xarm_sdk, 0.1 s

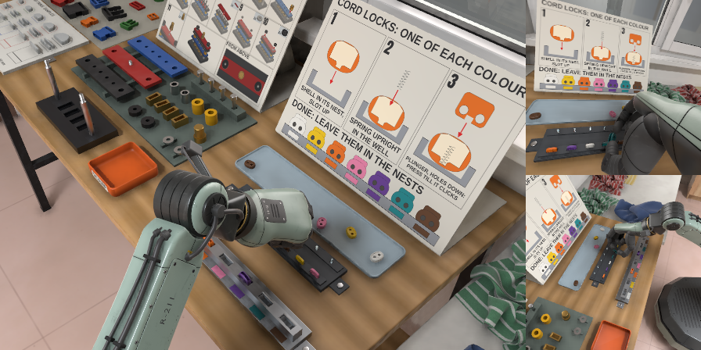R 658 17 44, 30 26 -92, 66 -75 0, 7, tips 22 37 128, 24 73 130, 8 52 84, -14 49 75. Base. Camera 162 -255 713, 62 36 -70, 49 -87 -1
arm.set_servo_cartesian([658.0, 17.1, 43.7, 180.0, -23.2, 41.5])
arm.set_gripper_position(49)
arm.move_thumb(22.1, 36.8, 128.5)
arm.move_index(23.9, 72.8, 130.0)
arm.move_middle(8.0, 52.4, 83.7)
arm.move_ring(-13.9, 49.4, 74.9)
base.move(0.0, 0.0, 0.0)

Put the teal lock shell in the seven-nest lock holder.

arm.set_servo_cartesian([632.1, 4.7, 45.7, 179.8, -30.7, 27.5])
arm.set_gripper_position(32)
arm.move_thumb(22.1, 38.6, 127.6)
arm.move_index(23.7, 72.0, 129.8)
arm.move_middle(7.9, 53.0, 83.6)
arm.move_ring(-13.9, 49.4, 74.8)
base.move(-0.1, 0.0, 0.0)
